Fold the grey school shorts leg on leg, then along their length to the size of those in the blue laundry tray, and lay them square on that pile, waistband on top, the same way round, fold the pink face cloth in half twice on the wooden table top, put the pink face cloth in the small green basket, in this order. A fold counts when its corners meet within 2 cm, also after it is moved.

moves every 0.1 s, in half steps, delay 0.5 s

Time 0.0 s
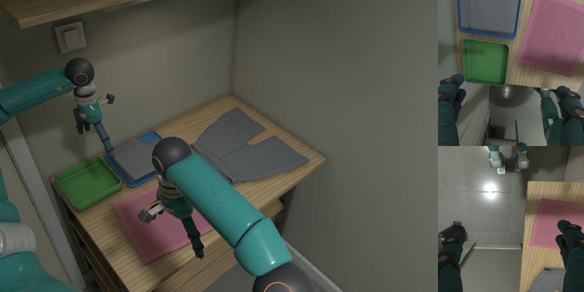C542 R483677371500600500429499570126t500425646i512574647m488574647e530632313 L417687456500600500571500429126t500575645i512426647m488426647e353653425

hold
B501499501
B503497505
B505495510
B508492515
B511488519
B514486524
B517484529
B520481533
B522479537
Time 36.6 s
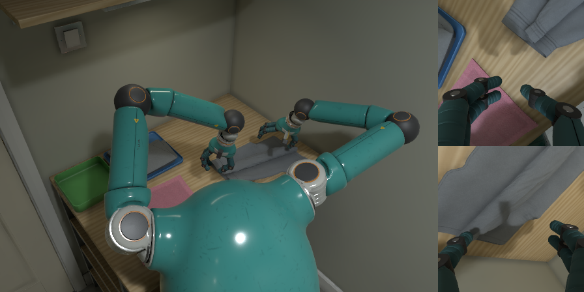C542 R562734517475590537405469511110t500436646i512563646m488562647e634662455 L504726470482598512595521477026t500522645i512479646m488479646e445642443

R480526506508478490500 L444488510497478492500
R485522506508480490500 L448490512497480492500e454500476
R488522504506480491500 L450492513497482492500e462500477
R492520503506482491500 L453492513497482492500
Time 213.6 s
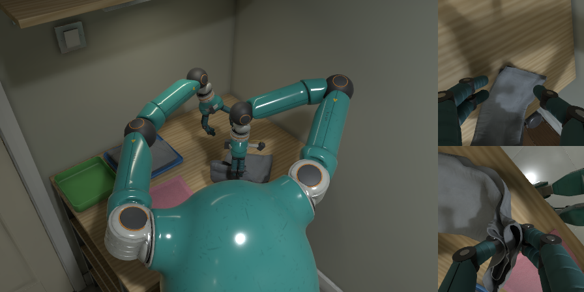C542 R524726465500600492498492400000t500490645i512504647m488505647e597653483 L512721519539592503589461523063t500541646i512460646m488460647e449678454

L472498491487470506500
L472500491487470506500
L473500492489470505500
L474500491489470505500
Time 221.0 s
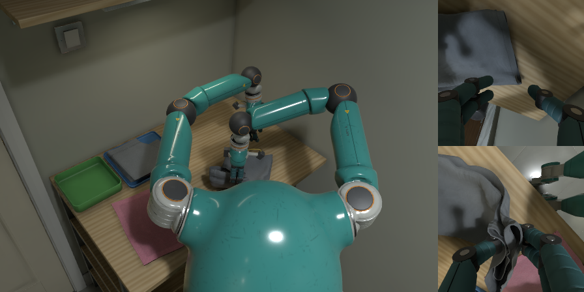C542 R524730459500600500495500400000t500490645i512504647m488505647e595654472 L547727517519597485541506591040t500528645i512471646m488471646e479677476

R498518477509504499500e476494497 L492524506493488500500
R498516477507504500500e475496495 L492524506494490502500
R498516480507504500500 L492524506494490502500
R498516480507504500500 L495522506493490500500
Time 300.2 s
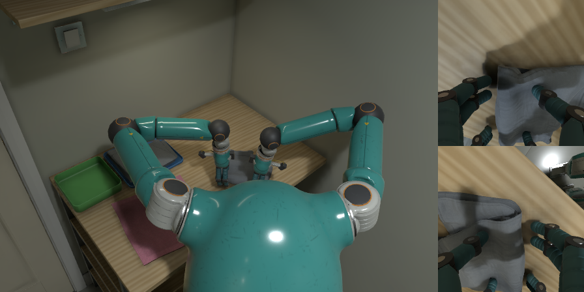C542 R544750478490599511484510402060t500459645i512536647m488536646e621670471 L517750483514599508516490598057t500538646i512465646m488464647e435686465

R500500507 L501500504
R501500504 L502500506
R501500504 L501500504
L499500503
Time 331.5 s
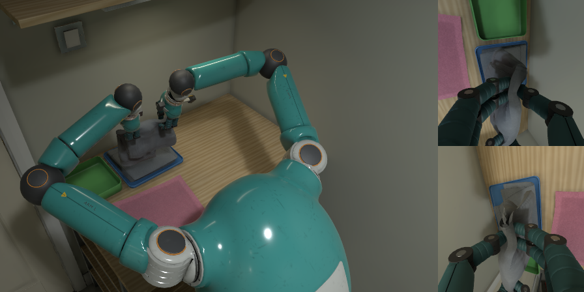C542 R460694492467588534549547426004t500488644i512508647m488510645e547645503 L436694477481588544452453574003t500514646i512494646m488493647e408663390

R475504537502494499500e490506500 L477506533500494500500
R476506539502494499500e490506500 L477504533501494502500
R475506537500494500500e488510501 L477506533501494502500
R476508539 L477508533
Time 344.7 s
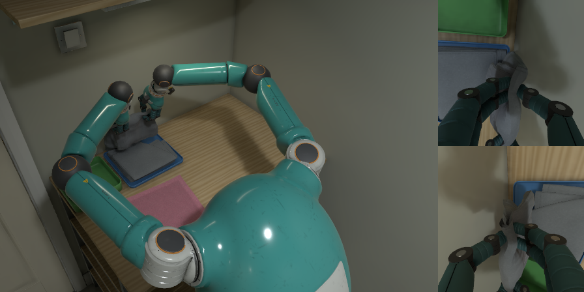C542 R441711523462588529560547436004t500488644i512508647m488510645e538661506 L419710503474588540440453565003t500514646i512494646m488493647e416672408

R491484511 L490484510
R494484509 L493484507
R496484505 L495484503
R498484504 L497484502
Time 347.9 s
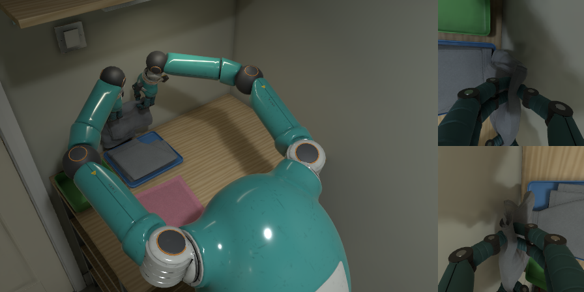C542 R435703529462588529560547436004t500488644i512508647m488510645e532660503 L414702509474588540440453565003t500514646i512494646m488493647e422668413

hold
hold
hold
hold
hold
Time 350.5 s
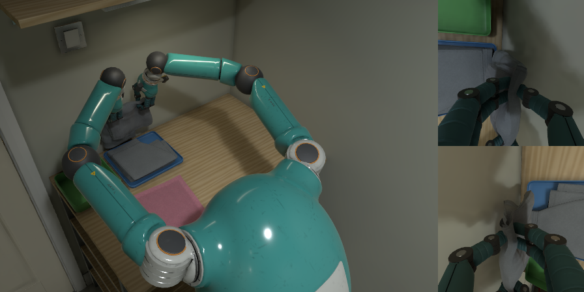C542 R436703528462588529560547436004t500488644i512508647m488510645e532660503 L414703509474588540440453565003t500514646i512494646m488493647e421669413

R504510495 L504510495
R505510494 L504510492
R507508493 L506508491
R509506492 L508506490
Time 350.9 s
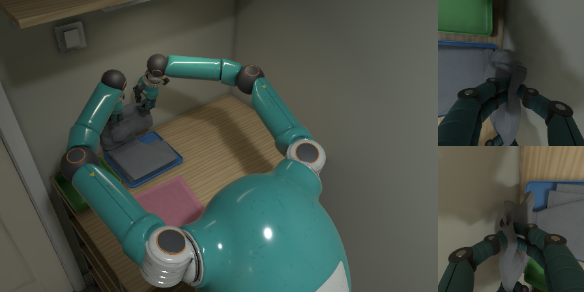C542 R436706528462588529560547436004t500488644i512508647m488510645e533660504 L415705508474588540440453565003t500514646i512494646m488493647e420670412

R510504490 L508504490
R510504490 L509504489
R510504490 L509504489
R509504489 L508504490
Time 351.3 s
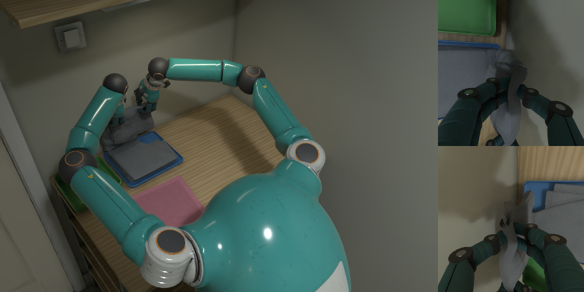C542 R437708526462588529560547436004t500488644i512508647m488510645e534661504 L416707507474588540440453565003t500514646i512494646m488493647e419671411

R508506490 L508506490
R509506492 L508506490
R509506492 L507508493
R507508493 L507508493
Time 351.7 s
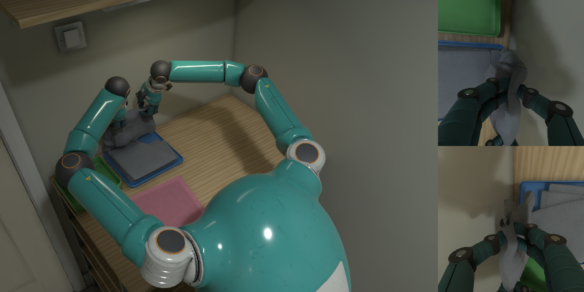C542 R439709524462588529560547436004t500488644i512508647m488510645e536660506 L418709505474588540440453565003t500514646i512494646m488493647e417671409

R505508494 L507508493
R505508494 L505508494
R505508494 L504508495
R505508497 L504508495
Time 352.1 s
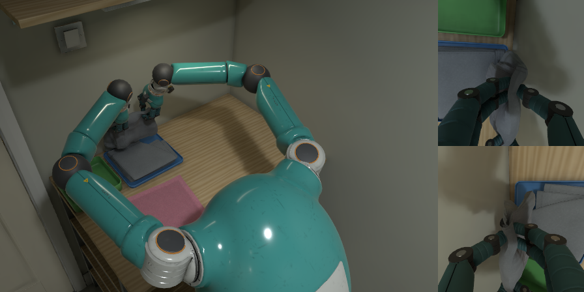C542 R441710522462588529560547436004t500488644i512508647m488510645e538660506 L420710503474588540440453565003t500514646i512494646m488493647e416672408

R505508497 L504508495
R504510495 L502510496
R502508496 L502508496
R503506498 L502506496
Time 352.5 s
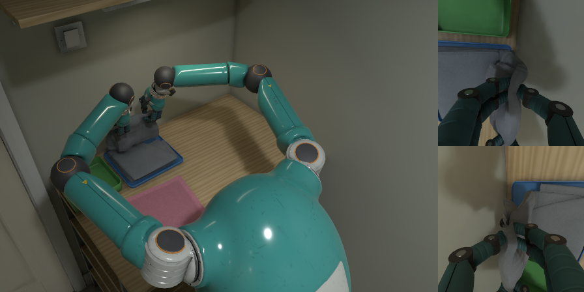C542 R442712521462588529560547436004t500488644i512508647m488510645e539661507 L421712502474588540440453565003t500514646i512494646m488493647e415673407

hold
hold
R500500500 L500500500
hold
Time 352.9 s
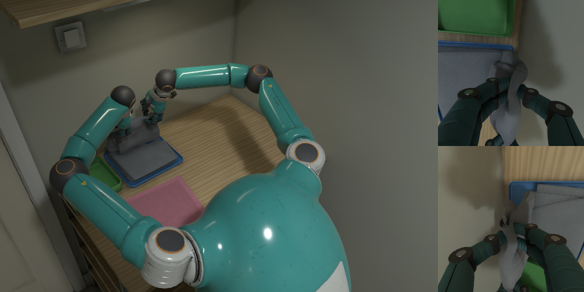C542 R443714520462588529560547436004t500488644i512508647m488510645e540662507 L422714501474588540440453565003t500514646i512494646m488493647e415674406

hold
hold
hold
hold
hold
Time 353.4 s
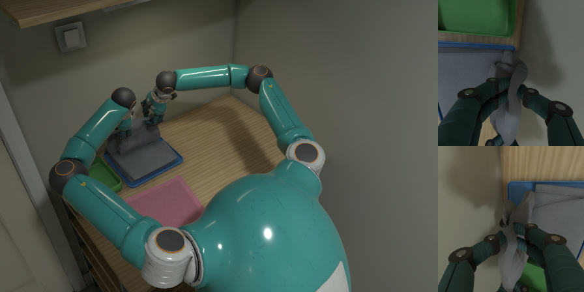C542 R443715519462588529560547436004t500488644i512508647m488510645e540662507 L422714500474588540440453565003t500514646i512494646m488493647e414674406

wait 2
R502504499 L501504497
R503508498501500502500 L502508496501498502500e498496497
R505512497e507498503 L502512496
R505512497501500502500 L504512495503500501500
R505512494 L505514494
R507514493 L505514494
R508514494501500502500 L507512493501500502500
R509514492 L508514490
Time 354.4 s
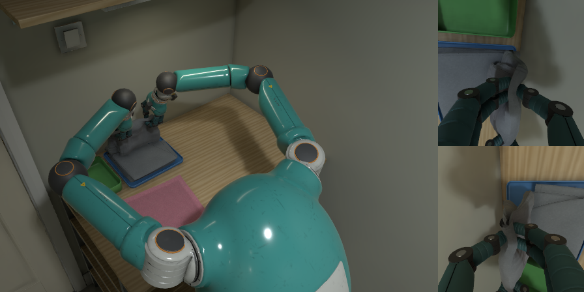C542 R443716519462588529560548436004t500488644i512508647m488510645e541662508 L422715500474588540440453565003t500514646i512494646m488493647e414674405

R508512490501500502500 L508514490
R508512490 L509514489
R510514490 L509512489501500502500
R510514490501500502500 L508512490
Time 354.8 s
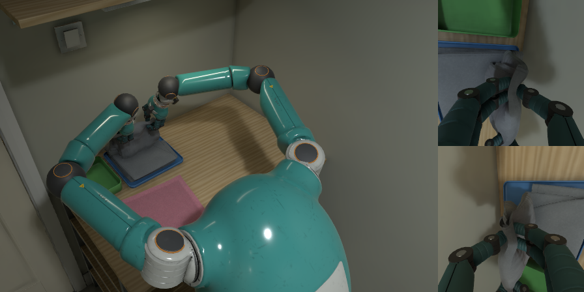C542 R445719518461587530560549436004t500488644i512508647m488510645e542663508 L423719499473587541440451564003t500514646i512494646m488493647e413675404

R509512492 L508510490
R509510492 L508510490503500501500
R508510490 L508510490
R507510493503500501500 L507510493
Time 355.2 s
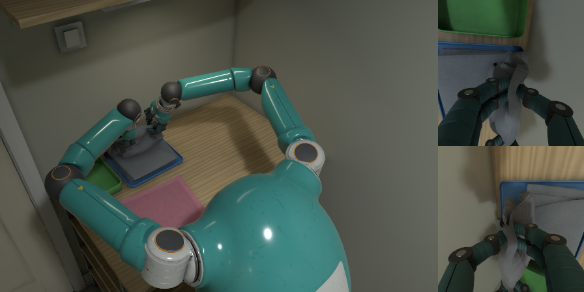C542 R447722515460586530559550436004t500488644i512508647m488510645e544664509 L425722496473587542441451564003t500514646i512494646m488493647e412677403

R507508493 L507510493
R505506494 L505508494501500502500
L502504496
R502502499
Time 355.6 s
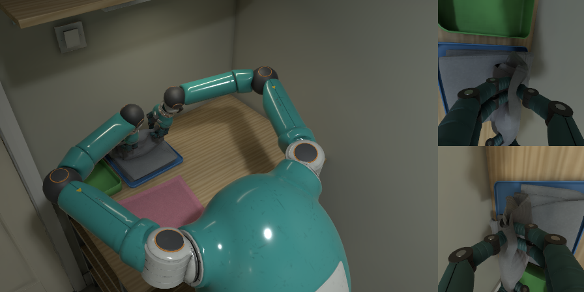C542 R449725513459586531559550437004t500488644i512508647m488510645e545664510 L427724494472586543442449563003t500514646i512494646m488493647e411678401

hold
hold
hold
R503502498501500502500 L502504496
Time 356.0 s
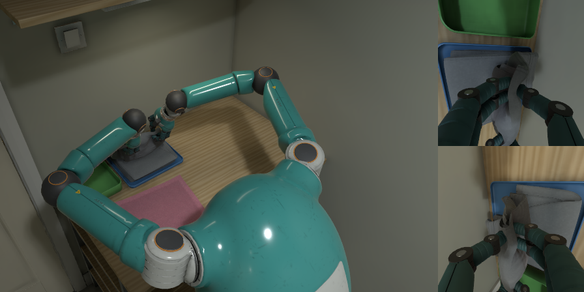C542 R450726512459585532558551437004t500488644i512508647m488510645e546665510 L428726493471585544442448563003t500514646i512494646m488493647e410679401

R505506494502500503500 L507508493501500502500
R509510492 L508510490502498503500
R509512489502500503500 L509510489504500502500
R509514489504498502500 L509512489
R511514488 L509514489501500502500
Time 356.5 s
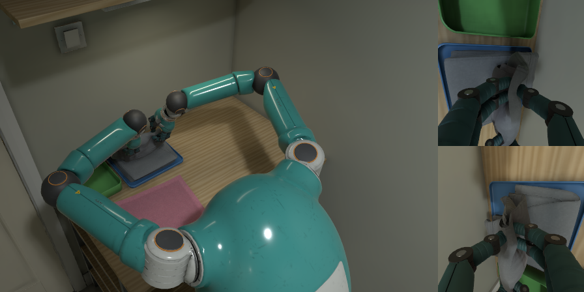C542 R450727512459586532558551437004t500488644i512508647m488510645e546665510 L428726493471585544442448563003t500514646i512494646m488493647e410679400

R511514488501500502500 L509514489502498503500
R511514488502500503500 L511514488
R511514488502500503500e503502501 L511514488503500501500
R510514490504500502500e503498501 L509514489504500502500
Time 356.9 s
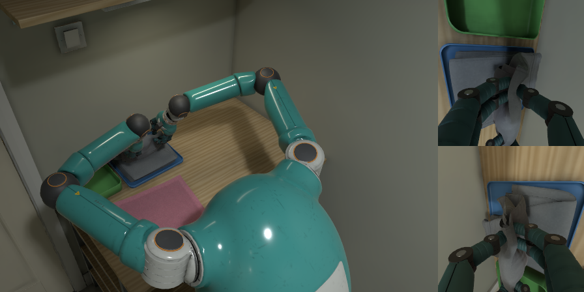C542 R451728510457584533557554438004t500488644i512508647m488510645e547666511 L430728491470584545443446562003t500514646i512494646m488493647e410680399

R509514492 L509514489
R509514489501500502500 L509516489501500502500
R507510493502500503500 L507510493502500503500
R507510493 L505510494
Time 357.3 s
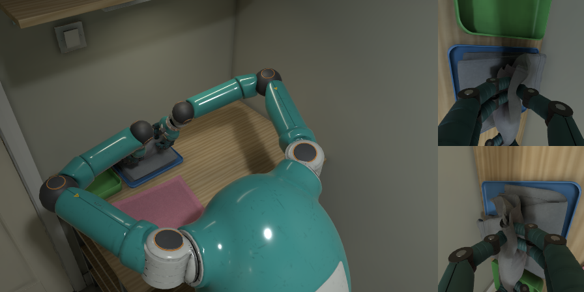C542 R454732507456583535557556439004t500488644i512508647m488510645e549667511 L432731488468583546443444561003t500514646i512494646m488493647e409682398

L505506497503500501500
R502502499
L500500500500500500500
R500500500
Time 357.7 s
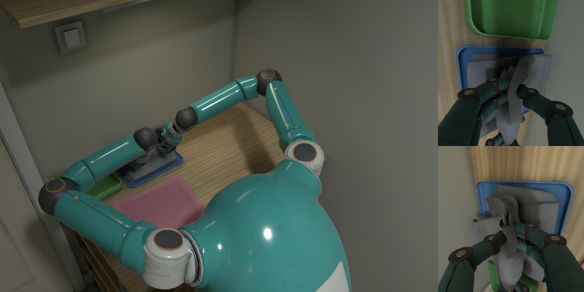C542 R456735505454581536556558440004t500488644i512508647m488510645e549668512 L434734486467581548444442560003t500514646i512494646m488493647e408684398

R500500500501500502500
R502500499 L502502499
R506504498 L505504497
R508506497 L508506497501500502500
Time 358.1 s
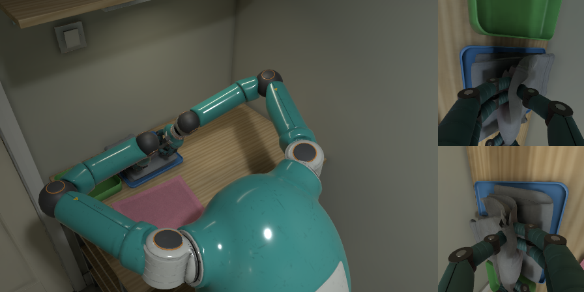C542 R457736504454581537555558441004t500488644i512508647m488510645e549668512 L435735485466580549445441559003t500514646i512494646m488493647e408685397

R508506497503500501500 L508506497
R508508497 L509508496
R509508496 L509508496e501498502
R509510496 L509510496503500501500
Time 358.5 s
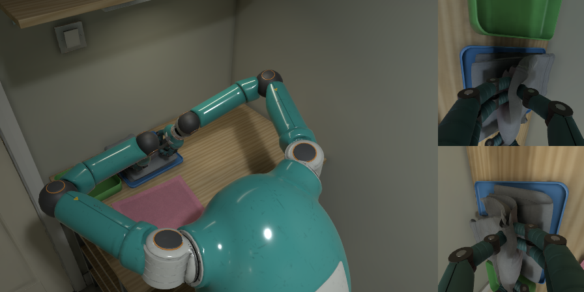C542 R457736504453580537555559441004t500488644i512508647m488510645e550669512 L435736485466580549445441559003t500514646i512494646m488493647e408685398

R509510496501500502500 L509508496
R508512494 L507512495
R507510495 L505510497
R505510497501500502500 L505512497501500502500
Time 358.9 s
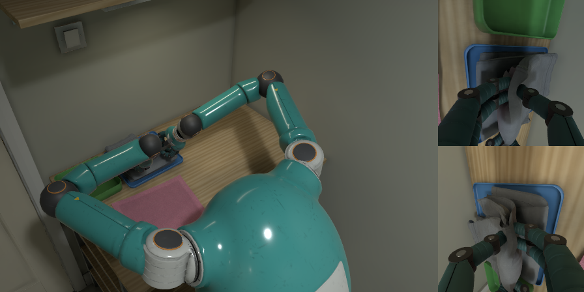C542 R459738503453580538555560442004t500488644i512508647m488510645e551669512 L437737484466580549445440559003t500514646i512494646m488493647e409685398

R505510497 L504510495
R503510498 L502510496
R502508496 L501508497
L502504499
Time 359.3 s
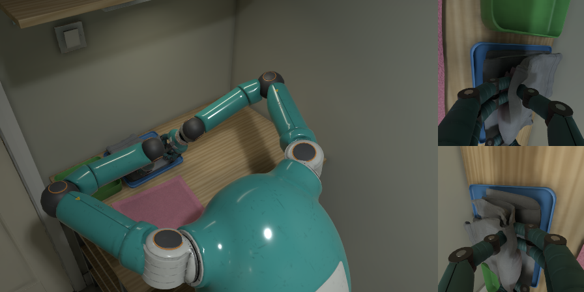C542 R460740503453579539554561442004t500488644i512508647m488510645e551671513 L439739483465579550446439558003t500514646i512494646m488493647e409687398

R500502500
hold
R500500500 L500500500
hold
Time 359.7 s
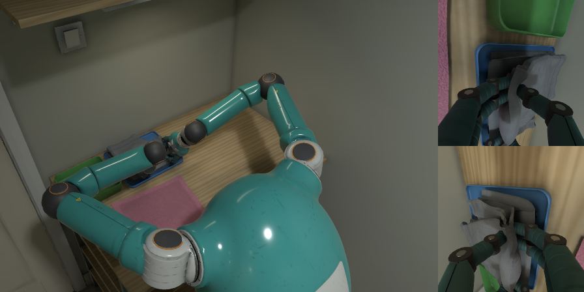C542 R461742502452579539554561442004t500488644i512508647m488510645e551672513 L440742483465579551446439558003t500514646i512494646m488493647e409688398

hold
hold
hold
hold
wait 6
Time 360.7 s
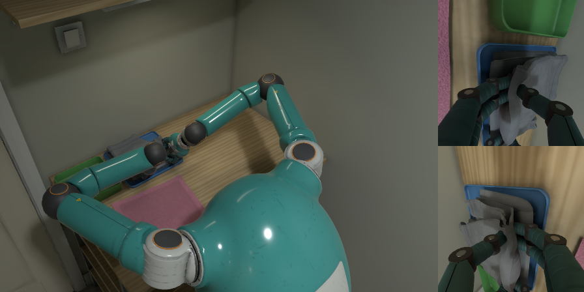C542 R461742502452579539554561442004t500488644i512508647m488510645e551672513 L440742482465579551446439558003t500514646i512494646m488493647e409688398

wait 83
Rt500520490i500483491m500487494 L500502500t500476487i500517491m500518490
R500502500t500508495i500495496m500497498 Lt500488493i500504496m500505495
Rt500489500i500514500m500514501 L500502500t500508498i500484500m500485499
Rt500479501i500520500m500522501 Lt500520500i500480501m500480500
Rt500477502i500524500m500523501 Lt500522501i500475501m500475501
R500498500i500517500m500515500 L500498500
R500496500t500494500m500507500 L500496500t500506500i500490500m500491500
R502496499i500505500 L500494500t500501500
R502496499t500501500i500503501 L502496499t500499500i500499500
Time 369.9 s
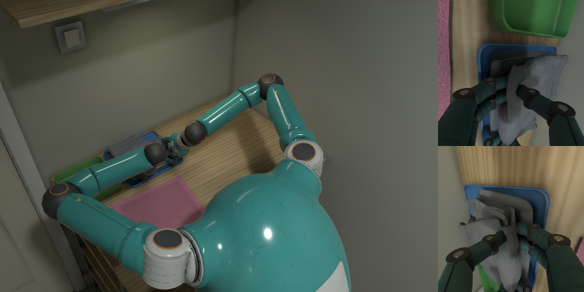C542 R461743502452579539554561442022t500480644i512518646m488520646e551672513 L440742482465579551446439558020t500520644i512483646m488483646e409688398

R502496499m500500501 L502496499
R502494496i500499500 L503496498
R502494496i500498500m500499500 L502496496
R505496497 L504496495
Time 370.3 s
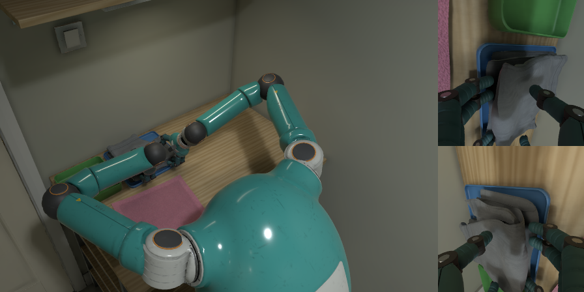C542 R461742502452579539554561442051t500465645i512533646m488533646e551672513 L440742482465579551446439558051t500535645i512467647m488467647e409688398

R507496495 L505494494
R507496493 L507494493
R508496490 L508496490
R509494489 L509494489
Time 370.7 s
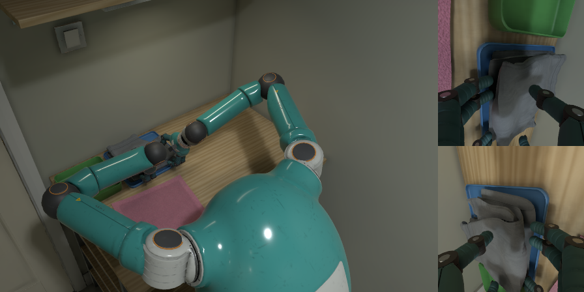C542 R462741501452579539554561442051t500466645i512534647m488534647e552671513 L440741482465579551446439558050t500534645i512467647m488467646e409688398

R511490488 L511492488
R511486488 L511486488
R509484489 L509482489
R508478490 L509478492
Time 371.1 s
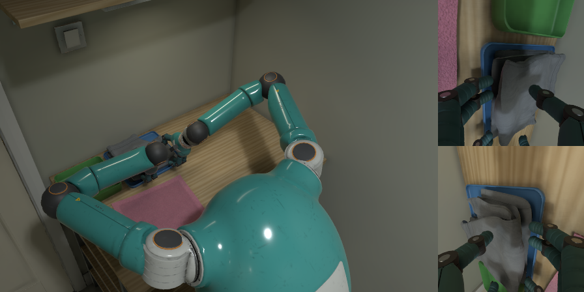C542 R463740499452579539554561442050t500466645i512533647m488533646e552671513 L442739480465579551446439558050t500534645i512467647m488467646e409687398

R506474491 L509476492e501480502
R507476493 L507476493e500478500
R507480495 L504480495
L503488498
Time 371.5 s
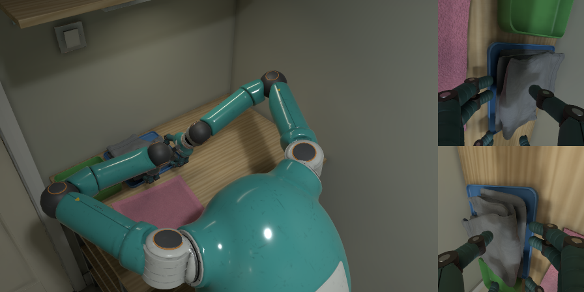C542 R466737497452579539554561442050t500466645i512533647m488533646e554669513 L444737477465579551446439558050t500534645i512467647m488467646e409686398

R499498498
L500500500
R500500500
Rt500504500i500496500m500496500
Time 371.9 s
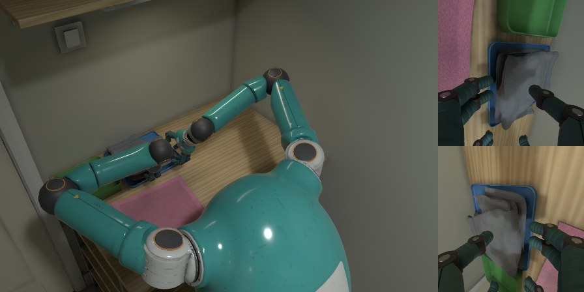C542 R467732495452579539554561442050t500466645i512533647m488533646e555666512 L446732476465579551446439558050t500534645i512467647m488467646e409682398

R497498509498500497500t500507500i500493500m500494500
R493496517493500493500t500507499i500495499m500495499
R489492522492502491500t500503500i500497500m500498500
R487492526490502490500t500505500i500495500m500496500
R486492529488502486500
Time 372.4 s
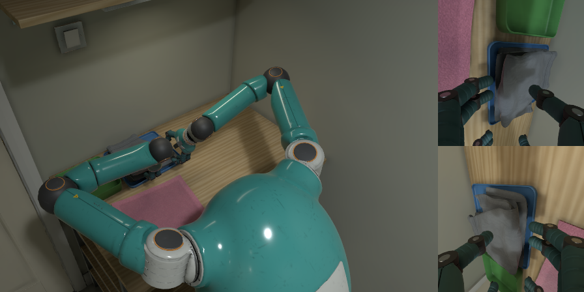C542 R467732495452579539554561442050t500466645i512533647m488533646e555666512 L446731476465579551446439558050t500534645i512467647m488467646e409682398

R486494532487502485500m500496500
R483496536485502486500t500507498i500495499m500495499
R483498539485502486500t500515495i500489497m500489497
R484500540487502485500t500499500i500500501m500499500
